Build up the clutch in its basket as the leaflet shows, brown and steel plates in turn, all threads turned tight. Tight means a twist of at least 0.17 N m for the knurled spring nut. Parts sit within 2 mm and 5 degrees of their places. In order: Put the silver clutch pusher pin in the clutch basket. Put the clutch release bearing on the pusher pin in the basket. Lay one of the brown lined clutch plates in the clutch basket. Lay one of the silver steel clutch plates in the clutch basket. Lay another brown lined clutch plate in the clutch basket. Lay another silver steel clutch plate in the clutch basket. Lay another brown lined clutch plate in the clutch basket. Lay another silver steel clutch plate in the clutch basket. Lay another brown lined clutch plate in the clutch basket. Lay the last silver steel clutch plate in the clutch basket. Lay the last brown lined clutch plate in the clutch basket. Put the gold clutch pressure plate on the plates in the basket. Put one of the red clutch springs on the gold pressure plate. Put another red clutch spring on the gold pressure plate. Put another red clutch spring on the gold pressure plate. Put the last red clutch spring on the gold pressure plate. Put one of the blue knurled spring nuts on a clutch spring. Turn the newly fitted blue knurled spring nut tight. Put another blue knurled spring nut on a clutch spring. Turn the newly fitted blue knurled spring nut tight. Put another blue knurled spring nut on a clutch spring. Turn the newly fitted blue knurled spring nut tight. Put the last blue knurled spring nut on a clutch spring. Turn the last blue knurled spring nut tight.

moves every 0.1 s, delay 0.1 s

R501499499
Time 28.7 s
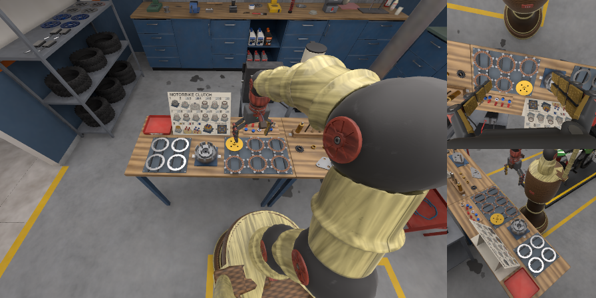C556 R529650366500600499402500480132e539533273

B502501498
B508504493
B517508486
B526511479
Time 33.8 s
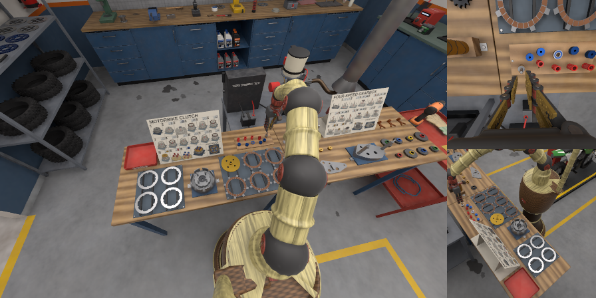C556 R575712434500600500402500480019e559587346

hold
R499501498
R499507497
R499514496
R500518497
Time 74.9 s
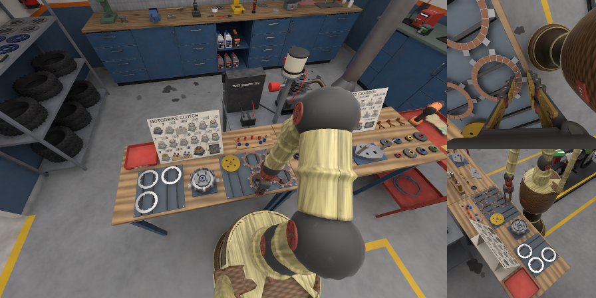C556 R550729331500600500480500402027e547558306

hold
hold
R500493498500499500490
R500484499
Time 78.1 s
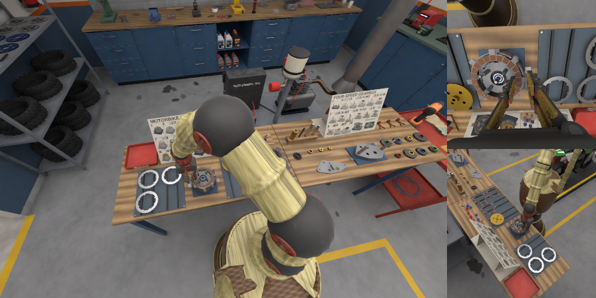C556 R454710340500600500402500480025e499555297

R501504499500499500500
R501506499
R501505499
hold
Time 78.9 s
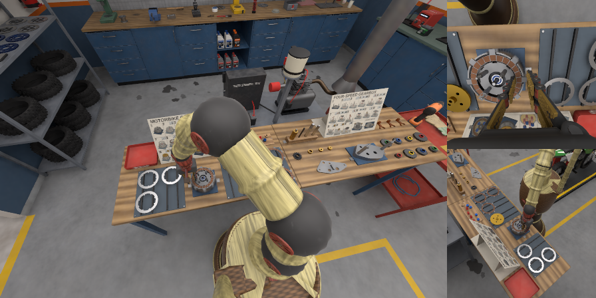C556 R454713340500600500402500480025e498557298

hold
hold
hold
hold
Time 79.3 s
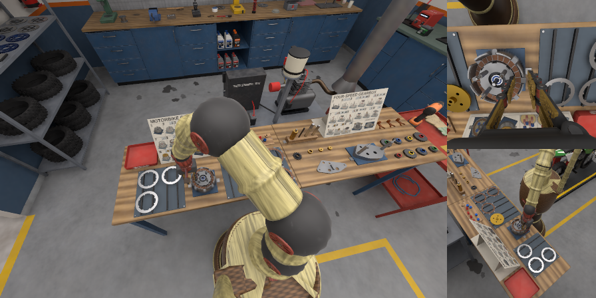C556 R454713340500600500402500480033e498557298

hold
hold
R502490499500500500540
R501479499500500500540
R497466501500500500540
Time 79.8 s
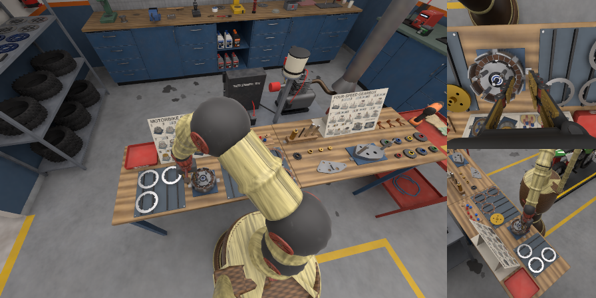C556 R454712340500600500402500480034e498557297

R490460504500500500540
R475466511500500500540
R462480516500500500540
R454495520499500500540
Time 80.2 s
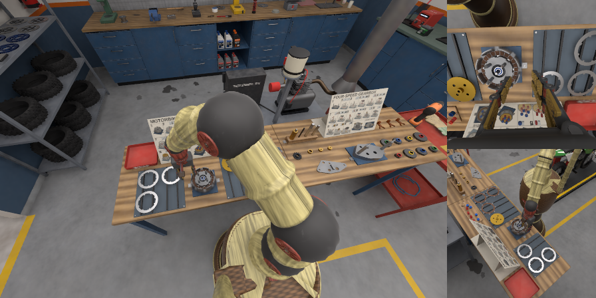C556 R449698343500600500402500480054e500551294

R453505520500500500540
R458516518500500500540
R464526515500500501540
R472536512500501501540
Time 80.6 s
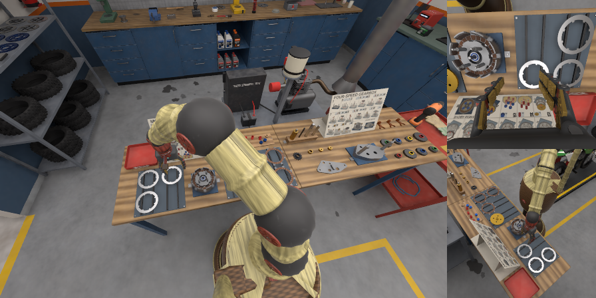C556 R431700350501600500402501480089e490560299

R479541509501501501534
R486541506
R491535503
R497526501
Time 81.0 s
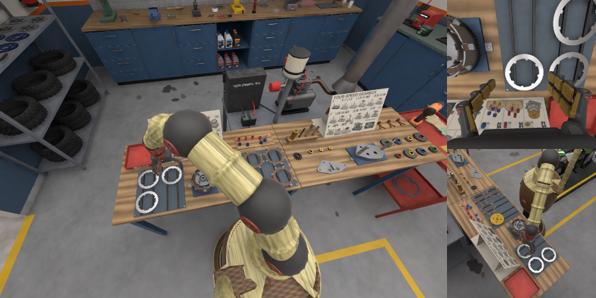C556 R421716355501600499402501481124e479573306

R500517500
R502508499
hold
hold
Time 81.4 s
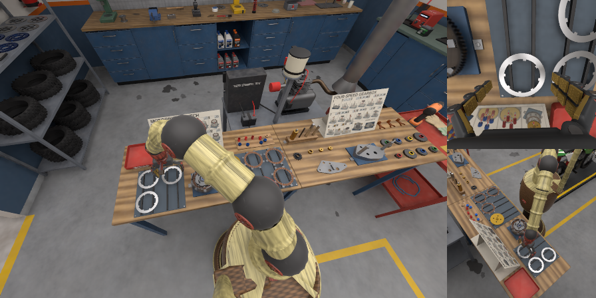C556 R420725355501600500402501481132e476579309

hold
R501504499
R501509498
R501513498
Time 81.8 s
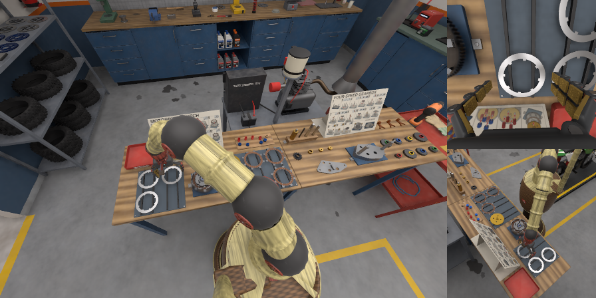C556 R419726355500600500402500481132e476580309

R500513499
R501510499
R501507499
hold
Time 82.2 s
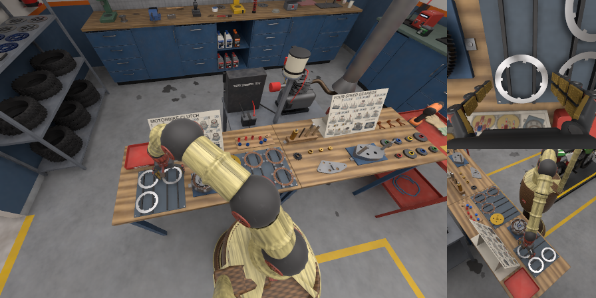C556 R419732355500600500402500481132e474583310

hold
hold
hold
R501499499500500500485
hold
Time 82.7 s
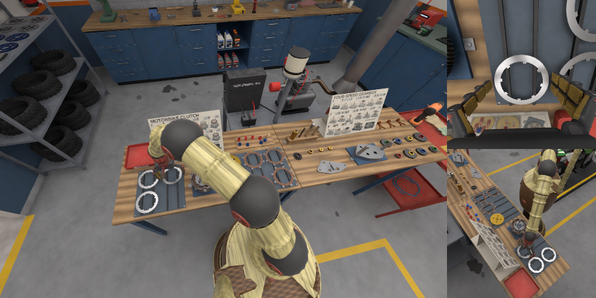C556 R419733355500600500402500481132e474584310

hold
hold
hold
hold
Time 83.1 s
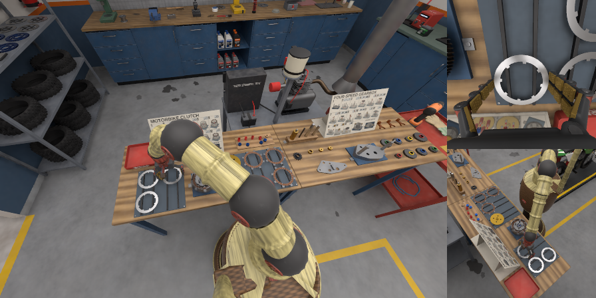C556 R419733355500600500402500481119e474584310

R501496499
R502487499
R503476499500500501497
R512462497500499501500
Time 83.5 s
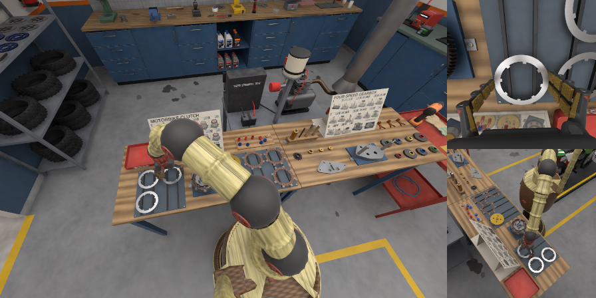C556 R420730355500600500402500480119e474583310

R523454494500497500500
R533452492500496500500
R539455491500495500500
R545461490500494499500
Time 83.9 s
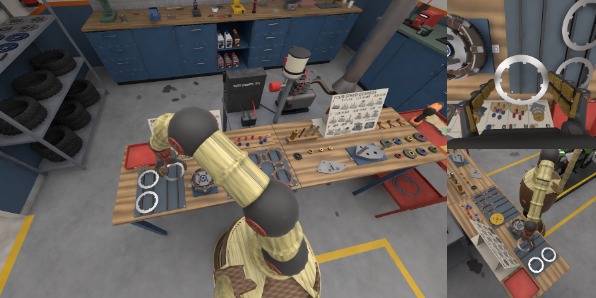C556 R429713352499600500403499476119e483569305

R549468489500494499500
R553478488499494499500
R556485487499494499500
R558495486499495498500
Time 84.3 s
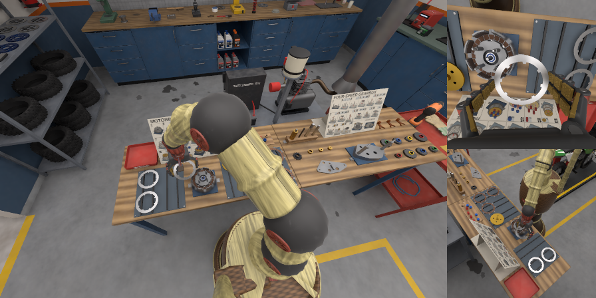C556 R448701348498600500405499468119e498555298

R555505487500496498500
R542519490
R527530493500499499500
R513530497
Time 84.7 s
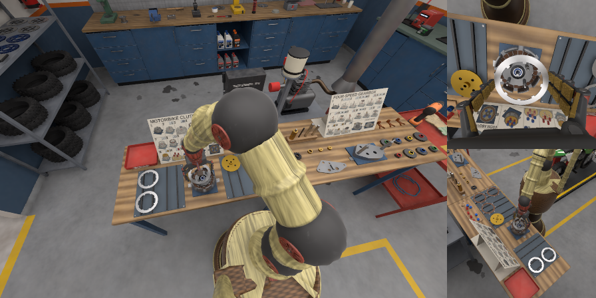C556 R467706344499600500407499463119e507551296

R505521499
R501509499
hold
hold
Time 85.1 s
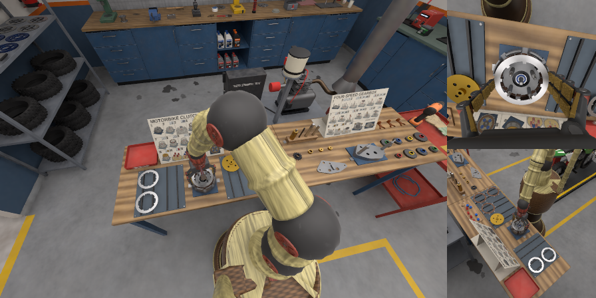C556 R469714343500600500407500463119e505556299

hold
R501500500
R501502500500499500500
R501502500
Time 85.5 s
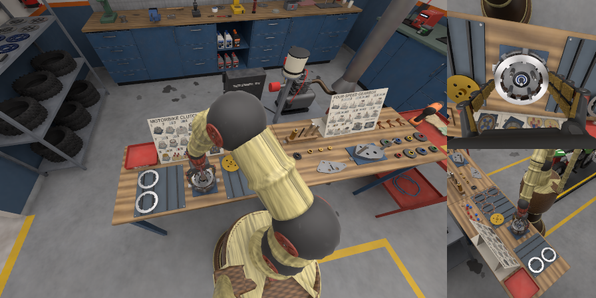C556 R469714343500600500407500463119e505556300

hold
hold
R502499499500500500513
hold
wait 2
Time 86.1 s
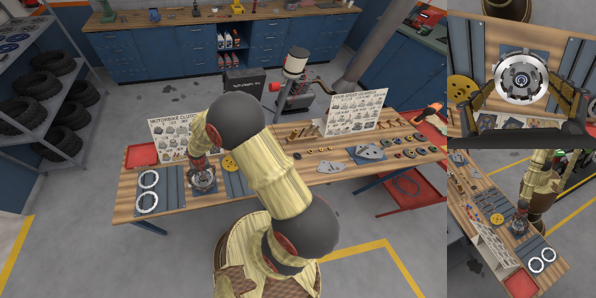C556 R469715343500600500407500462119e504556300

hold
hold
hold
hold
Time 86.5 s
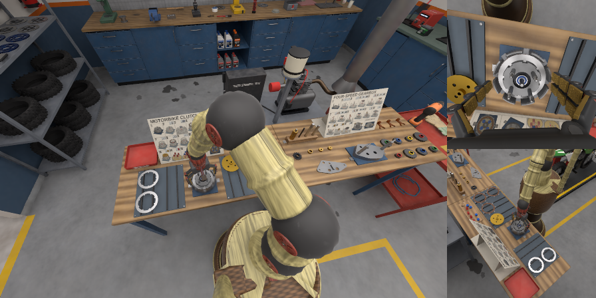C556 R469715343500600500407500462132e504556300

hold
hold
R501488499500500501460
R502476499500500501460
R506461501500500500460
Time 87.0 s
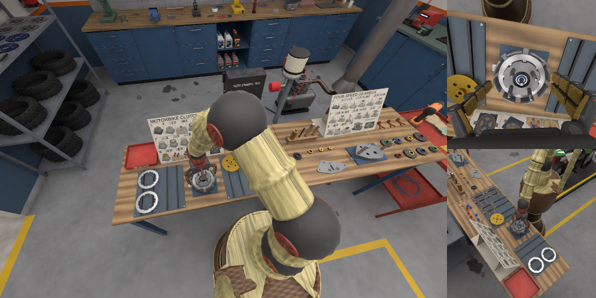C556 R469712343500600500407500462132e505556299

R513455502
R528462508500495500500
R544478514500488499460
R555493518500484499460
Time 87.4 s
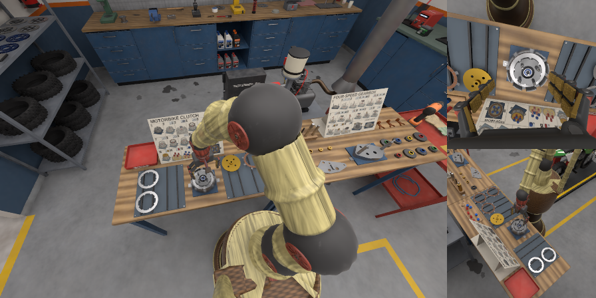C556 R477697346499600500409499458118e514547292

R556500519500482499460
R556505517500480499460
R556509516500478498460
R555514516500477498460
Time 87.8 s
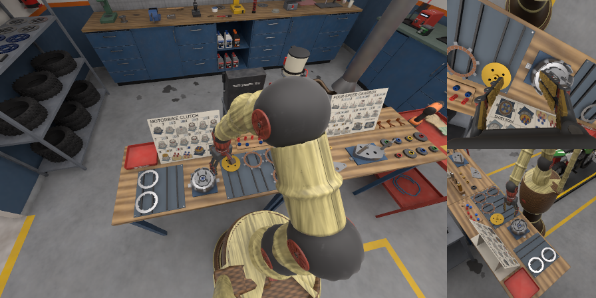C556 R498698353499600500424499435082e524545294

R554518517501477499460
R553521517501477499468
R553522516501477499500
R552523515501478498500
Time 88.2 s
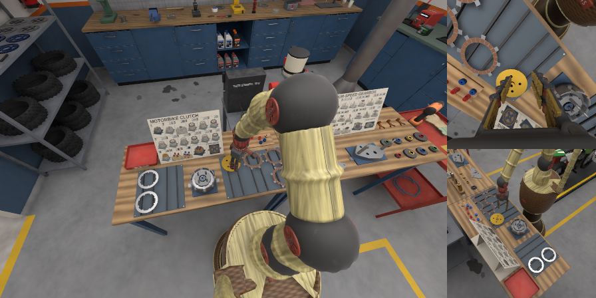C556 R519706360499600499449499414045e531549302

R551523515501480498500
R546522513501484499500
R540520511501487499500
R525518506501491499500
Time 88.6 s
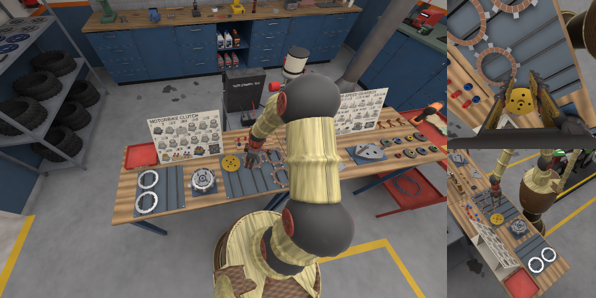C556 R538715366499600499473499404036e539555311

R511516503501494499500
R502510500
R500503499
hold
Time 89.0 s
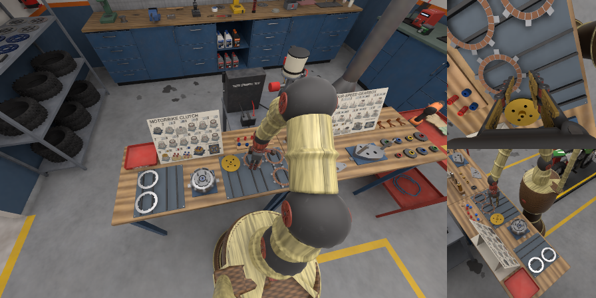C556 R543721367499600500480500402036e543560316

hold
R501504499
R500510499
R500513499
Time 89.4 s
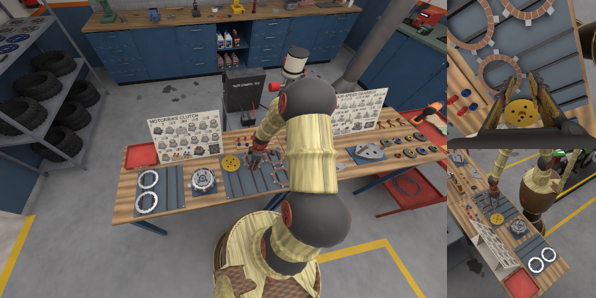C556 R543722367500600500480500402036e543560317

R500512500
R500511498
R500508498
R501503499
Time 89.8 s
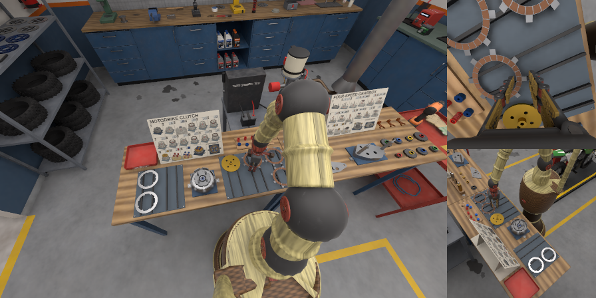C556 R543728367500600500480500402036e543564320

hold
hold
R501501499500500500484
hold
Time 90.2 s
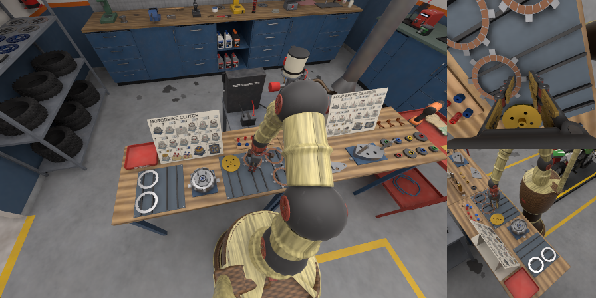C556 R543728368500600500480500402036e543565321

hold
hold
hold
hold
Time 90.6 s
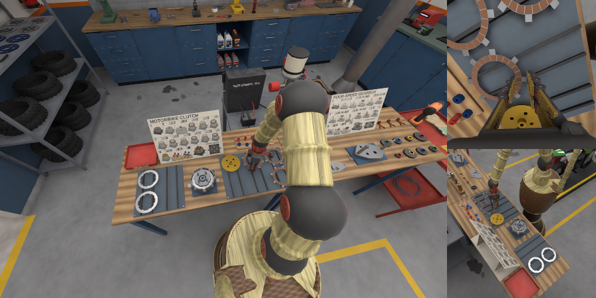C556 R543728367500600499480499402026e543565322

hold
R501500500501500500492
R500495500
R500487499
R494475497500502500500
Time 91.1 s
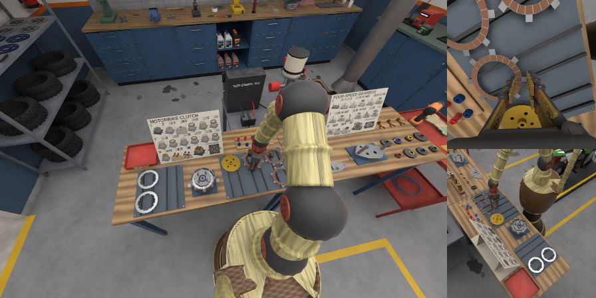C556 R543728367499600500480500402025e543564321

R482466493500505500500
R469464489500509500500
R459468486500513500504
R455472485499516500500
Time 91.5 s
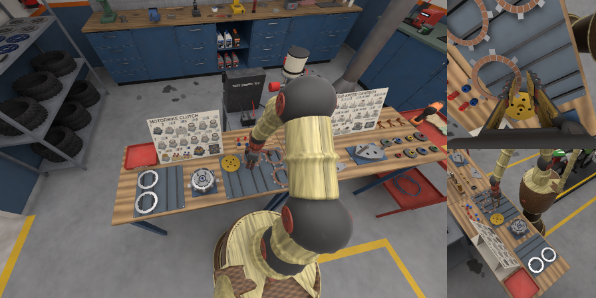C556 R536716365500600501473501404025e538556312

R454474486499518501500
R454474486499520501500
R453474485499521502500
R452477484499522502500
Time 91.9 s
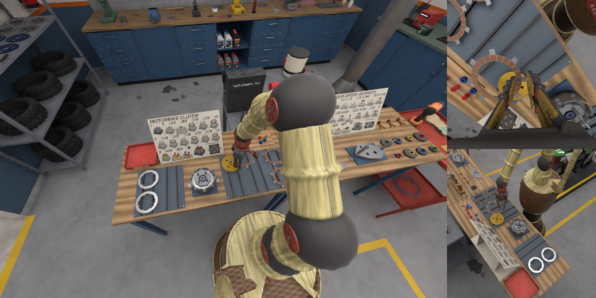C556 R518705360501600501450501413025e531549302

R451480483499522502500
R451485484499523501500
R450489484500523501500
R449493484500522501500
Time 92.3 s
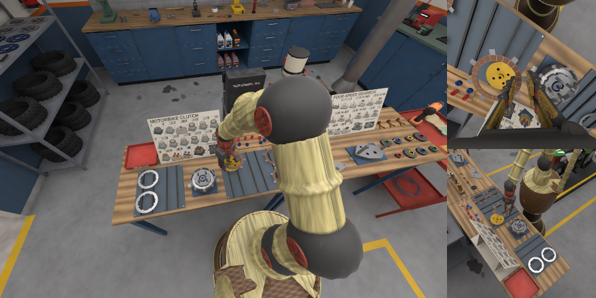C556 R498698354501600500425501433025e524546295

R448496483499521502500
R448498483499520502500
R448498483499519502500
R449502482499517501500
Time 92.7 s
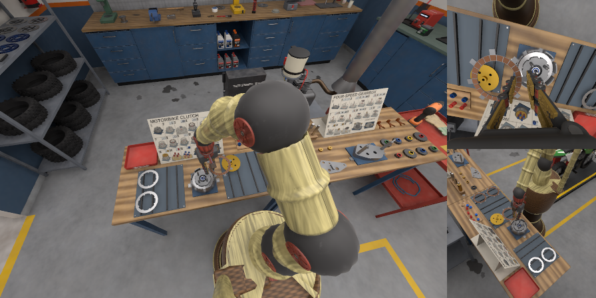C556 R477696348501600500409501459025e515546292

R450507483500515501500
R460516487500511501500
R475526492
R490529496
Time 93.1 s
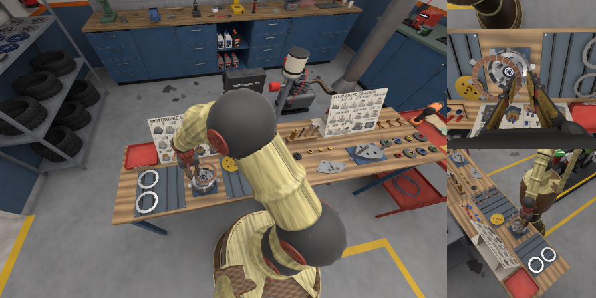C556 R457699341501600500402501479025e505550293

R498524498
R501513499500501501500
hold
hold
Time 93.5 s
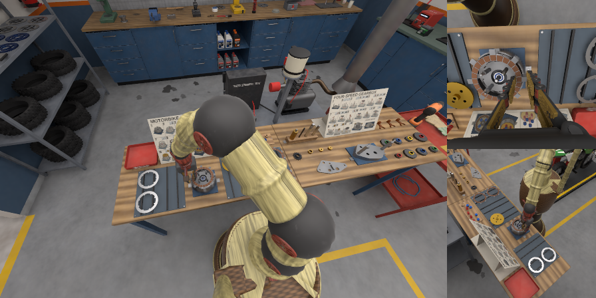C556 R454709340500600500402500480025e499555296

hold
hold
R500502499500499500500
R500505499
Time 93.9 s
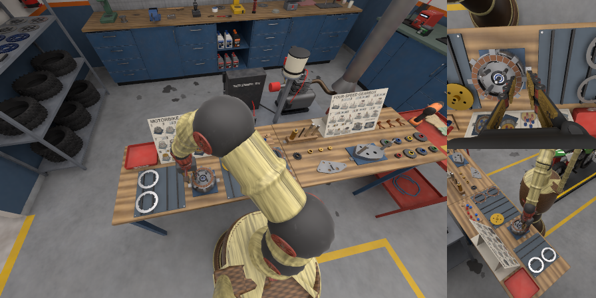C556 R454710340500600500402500481025e499556297

R501507499
R501505500
R501502499
hold
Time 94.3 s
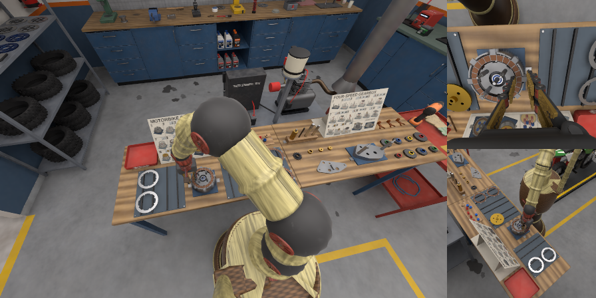C556 R454712340500600500402500480025e498557298

hold
R501499499500500500510
R501499499500500500508
hold
hold
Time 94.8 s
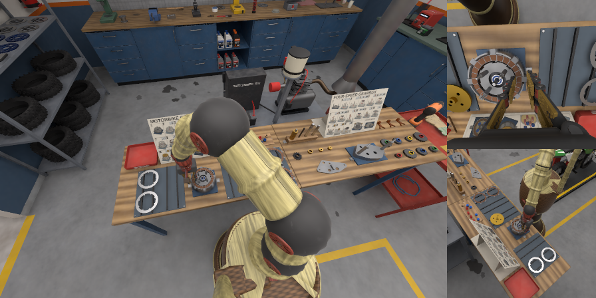C556 R454713340501600500402501480025e497558298

hold
R501498499
hold
hold
R501489499500500501540
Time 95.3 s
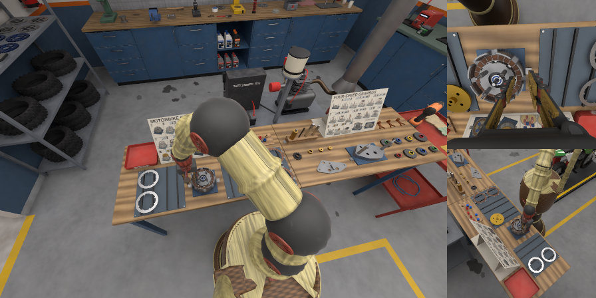C556 R454713340500600500402500480034e497558298

R500478499500500501540
R496464497500500500540
R489459493500500500540
R473466488500500500540
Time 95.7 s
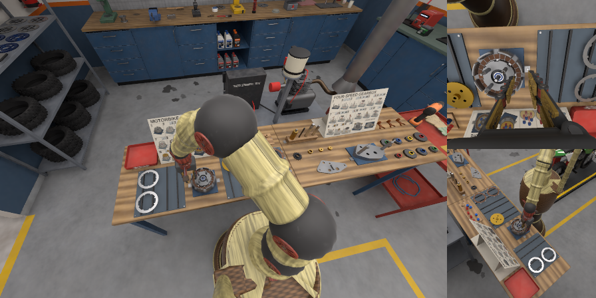C556 R453706340500600500402500480034e501553294

R460481483500500500540
R451493480499500499540
R450498479499500500540
R451499478500500501540
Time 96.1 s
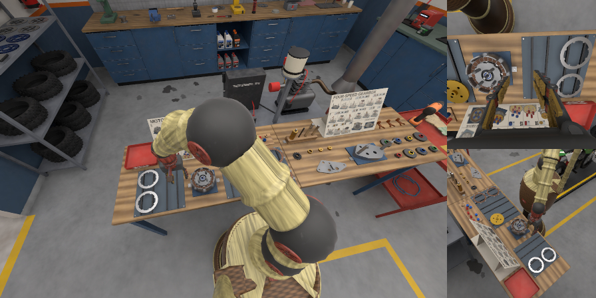C556 R438696334500600500402500480063e496552290

R452500478500500501540
R453505478500500501540
R453512479499500501540
R456521481499500501534
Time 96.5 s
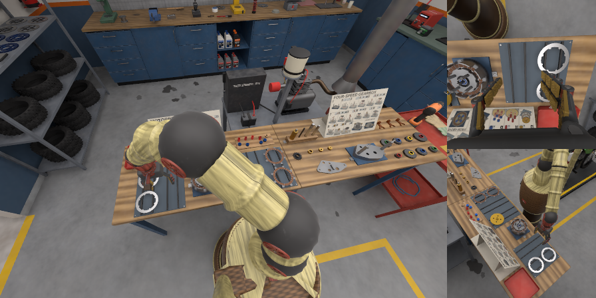C556 R418698326501600500402501480098e485557287

R459528483
R465535484
R468537485
R474536487
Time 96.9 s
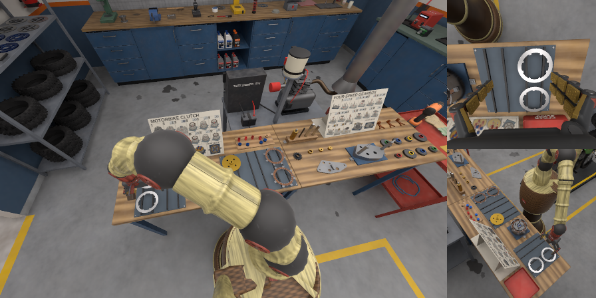C556 R401709319502600500402501480132e472568287

R480532491
R489524495
R497516498
R501507499
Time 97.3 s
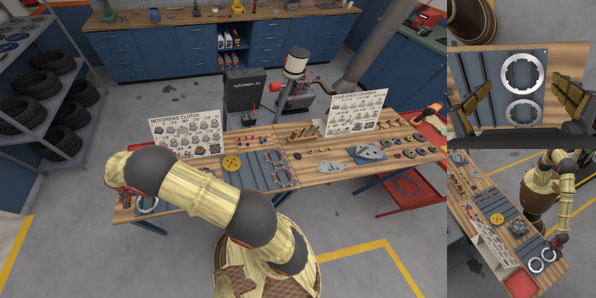C556 R393723315501600499402501480132e463579287

hold
R501499500
hold
hold
